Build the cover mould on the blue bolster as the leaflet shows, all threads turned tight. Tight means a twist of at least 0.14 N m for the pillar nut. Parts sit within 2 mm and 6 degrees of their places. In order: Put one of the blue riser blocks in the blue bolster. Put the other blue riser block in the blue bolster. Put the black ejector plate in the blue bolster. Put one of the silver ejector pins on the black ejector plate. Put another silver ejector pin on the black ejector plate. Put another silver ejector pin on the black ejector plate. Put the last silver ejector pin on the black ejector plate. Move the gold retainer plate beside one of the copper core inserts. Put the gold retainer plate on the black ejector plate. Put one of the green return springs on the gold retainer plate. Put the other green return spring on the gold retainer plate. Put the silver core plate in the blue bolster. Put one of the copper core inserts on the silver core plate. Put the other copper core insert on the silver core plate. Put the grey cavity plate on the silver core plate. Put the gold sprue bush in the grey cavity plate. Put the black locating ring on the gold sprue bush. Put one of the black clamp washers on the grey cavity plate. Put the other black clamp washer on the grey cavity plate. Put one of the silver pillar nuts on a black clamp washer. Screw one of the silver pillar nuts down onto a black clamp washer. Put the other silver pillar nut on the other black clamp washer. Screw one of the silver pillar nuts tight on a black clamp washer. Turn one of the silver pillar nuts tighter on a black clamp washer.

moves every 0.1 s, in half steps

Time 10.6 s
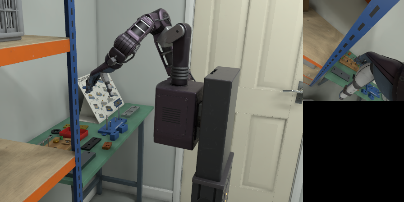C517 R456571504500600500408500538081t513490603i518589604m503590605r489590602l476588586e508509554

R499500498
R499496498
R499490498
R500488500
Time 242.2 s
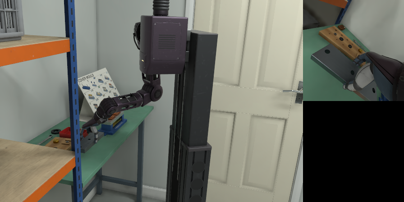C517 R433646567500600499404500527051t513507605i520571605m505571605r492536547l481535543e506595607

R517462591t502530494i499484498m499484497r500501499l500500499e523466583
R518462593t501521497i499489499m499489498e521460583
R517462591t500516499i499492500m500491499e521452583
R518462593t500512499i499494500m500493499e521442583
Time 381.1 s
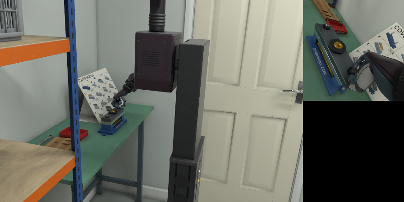C517 R455642673501600500403501477010t514524590i514556591m505537562r492534555l482533550e522556653

R497498497500412500500
R497498497500406500500i501495500
R498498494500438500500i500501500
R501498496499478498500t500501501i500501500
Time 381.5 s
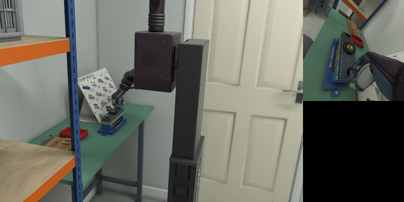C517 R455642673500600500428500431005t514527590i515553592m505537562r492534556l482533550e512566651

Rt500499500i500498499
R503498497500500500500t501501499i501494498m500500499r500500498l500500499
Rt501505497i501491496m500500497l500500498
Rt501504498i501494498r500500497
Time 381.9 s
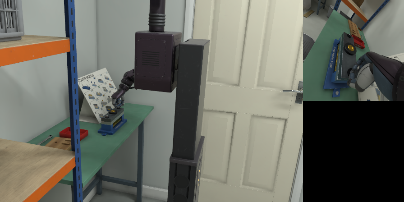C517 R455642673500600500428500430003t514528590i515550591m505537561r492534554l482533549e511566651

R502500499500508500500t500504498i501494497m500500497l501500498
R502500499502546499500t500501500i500497499m500500497r500500498l501500498
R504498499502584499500r500500498
R504498499500588500500t501502499i501496499m500500497r500500498l500500498
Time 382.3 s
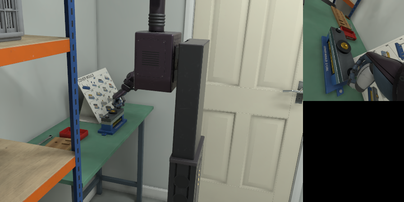C517 R455642673501600500406501465003t514527590i515550591m506537557r492534551l483533546e519562652

R504498499500578500500t501504498i501495498r500500498l500500498
R502500499502568499500i501494497m500500498r500500498
R504500499502556501500t500505498i501493496m500501498r500501498l500501498
R503498497501538502500i501492496
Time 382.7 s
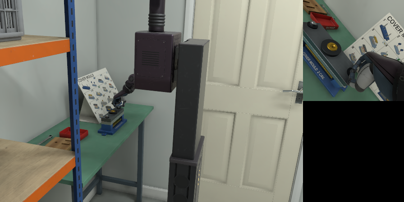C517 R455642673501600501401501510002t515529589i515550591m506537554r492534549l482534544e524553654

R503498497498528501500t500505498r500501499
R503500495500524500500r500501499l500501499
R503500495500522500500m500500499
R502498493500522500500i501493497
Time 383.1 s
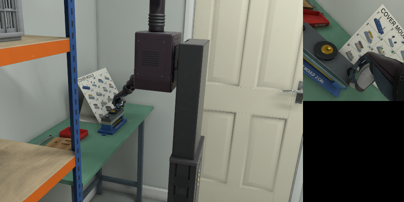C517 R455642673501600500404501527003t515528589i515549591m506538553r492535548l482535543e524552654

R503498495500524500500r499501499
R503498497501524502500
R503500497501524502500
R503500495502532499500
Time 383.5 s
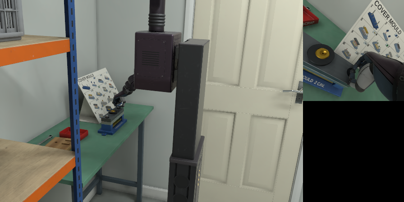C517 R456642673500600500411500545003t514529590i515550591m506538552r491536547l482535543e526553654

R503500495501564498500e501516496
R503500497500596500500
R501498496502610501500
R503498495502598499500t501504498i501495497
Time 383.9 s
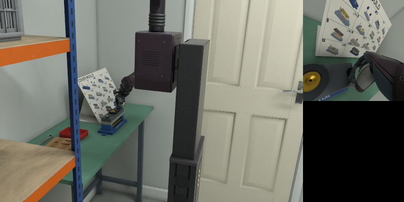C517 R456642673500600500459500591003t514528590i515549591m506538552r491536547l482535543e524560652

R501498496502554499500t500501499i500499499
R499500496502502499500t500499500i500501500
R499500498500448500500t500497500i500503500
R499498498500410500500t500496501i500504500
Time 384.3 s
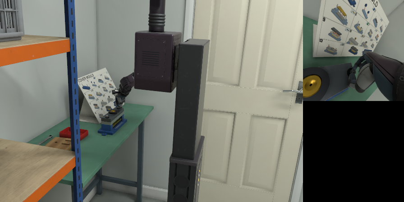C517 R456642673500600500448500586006t514526590i515552591m506538552r491536547l482535543e524562651

R499498498500398500500t500497500
R499500498498402499500i499503500m500499503r500499502l500499502
R499500498498430501500m500499506r500498505l500498505
R498496501501462502500
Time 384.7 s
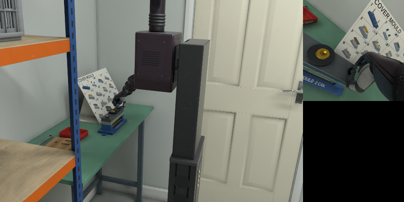C517 R456642673501600500409501541010t514524590i514555591m506536557r491534551l482533546e526554654

R499498498500476500500m500500505r500500503l500500503
R499498498500480500500t500499501m500500504r500501503l501500501
R499498498500480500500r500500502l501500501
R501500496500480500500m500500502r500499502l501500501
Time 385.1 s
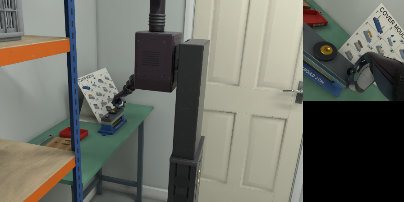C517 R455642673501600500404501528010t514523590i514555591m506536561r491534554l482533548e524552654

R501500496500480500500r500500501l500500501e485488504
R499500498500482500500r500500501l500500501
R499498498502482499500r500500501l500500501
R500500494500480500500
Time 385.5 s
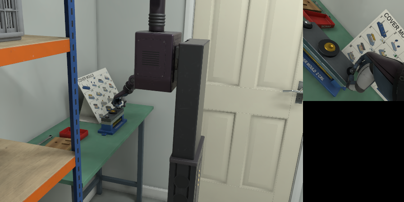C517 R456642673501600500401501513011t514523591i514555591m506536562r491534555l482533549e522551655

R498498494500476500500
R497498497500458500500
R496498495500440500500
R496498495500430500500t500505500i500496500
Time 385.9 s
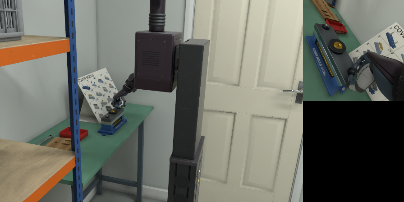C517 R455642673500600500403500477010t514523591i514555591m506536562r491534555l482533550e522556654

R497498497500414500500
R497498497500406500500i500495500
R499500496500434500500i500495500
Ri500501500
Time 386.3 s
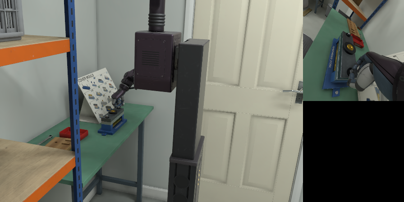C517 R454642673499600500428500431004t514527591i515551592m506536562r491534555l482533550e512565651

R503498497499496498500t500499499i500498499
Rt501503497i501495497m500500498r500500498l501500499
Rt501506496i502491495m500500497l501500498
Rt501502499i501496498r500500497
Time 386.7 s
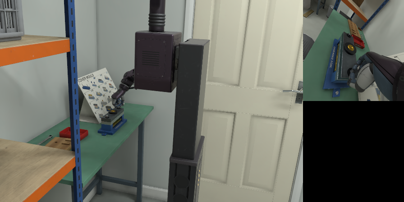C517 R455642673500600500428500431003t514528589i515550591m506536560r491534554l482533549e511566651

Ri501496498m500500497l501500498
R501498498r500500498l500500498
Rt500504499i500494498m500500497r500500498l500500498e502516493
Rt500505498r500500498l500500498e505524488
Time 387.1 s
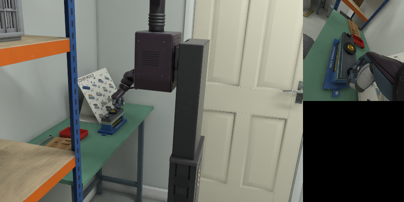C517 R455642673500600500428500431003t515528589i515550591m506537556r492534551l482533546e511567650

Ri501494497m500500497r500500498e503524489
R502500499502514499500t501506498i501493497r500500498l500501498
R502500499502556499500m500500498r500501498
R504498499500586500500t501506498i501492497m500501498
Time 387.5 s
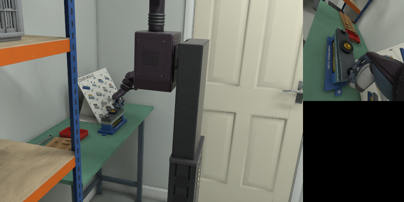C517 R455642673501600501412501453002t515528589i515549591m506537554r492534549l482534544e517568649

R504498499501586502500t501507497i502492496r500501499l500501499
R502498499501572502500r500501499
R501500498500566500500i502491495
R501500498500556500500r500501499
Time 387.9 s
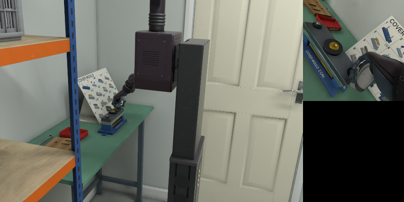C517 R455642673501600500400501499002t515529589i516549591m506538553r492535548l482535543e526559652

R501498498501542502500
R503498495501534502500
R502498493500532500500
R502498493500532500500
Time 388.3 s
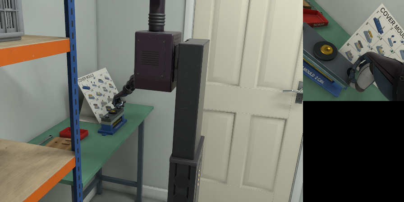C517 R455642673501600500405501530002t514529590i516549591m506538553r492536547l482535543e526555653

R501498496500534500500
R501500496500540500500
R501500496500566500500e513536486
R501498496500594500500
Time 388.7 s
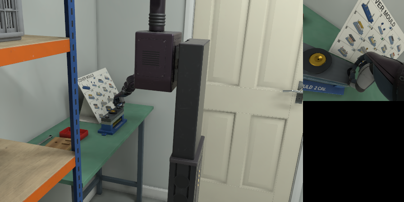C517 R456642673501600499419501559002t514529589i516549591m506538553r492536547l482535543e529560651

R501498496502610501500
R501498496502604501500t501505498i500494498
R501498496502560499500t501502499i500498499
R499498496501506498500t500499500i500501500
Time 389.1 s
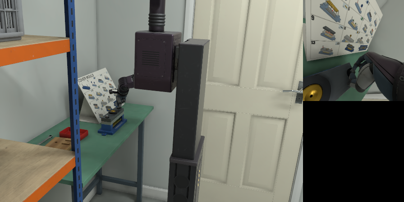C517 R456642673500600500472500596003t514528590i516550592m506538553r492536547l482535543e527574645

R499500498499452498500t500497500i500503500
R499500498498412501500t500496500i500504499
R499500498498396501500
R499500498498398499500i500503500m500499503r500499502l500500501
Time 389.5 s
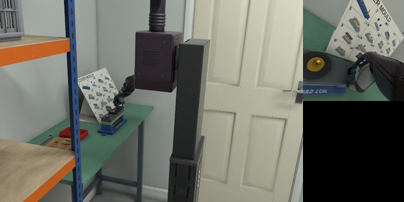C517 R456642672501600499420501561009t514524590i516554591m506537553r492536547l482535543e530563650

R498498501500424500500m500499504r500498502l500500502
R498496501501452502500i499502500r500499502
R499498498500466500500i499501500m500500504r500499502l501498504
R501498498500470500500m500500505r500500505l500499503
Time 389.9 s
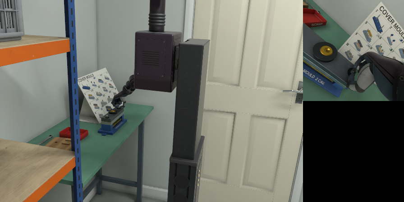C517 R455642673501600500404501528010t514523590i515556591m506536558r492534550l482534546e527555653

R502498499500472500500
R500498500500472500500m500500503r500500503l500500501
R497498497500470500500r500500502l501499502
R496498493500456500500l501499502
